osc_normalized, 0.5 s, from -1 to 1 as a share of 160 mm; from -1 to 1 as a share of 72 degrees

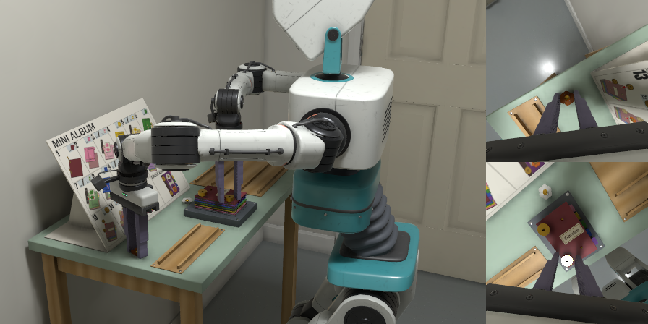R 321 16 58, 0 0 -100, -75 -66 0, 36. L 464 266 3, 0 0 -100, 90 -44 0, 30. Base. Camera -188 1409 728, 30 -88 -36, -95 -32 0

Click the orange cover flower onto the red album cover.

[0.038, -0.055, 0.097, 0.000, 0.001, 0.042, 0.44, 0.002, -0.004, 0.115, 0.000, 0.000, 0.000, 0.63, 0.000, 0.000, 0.000]
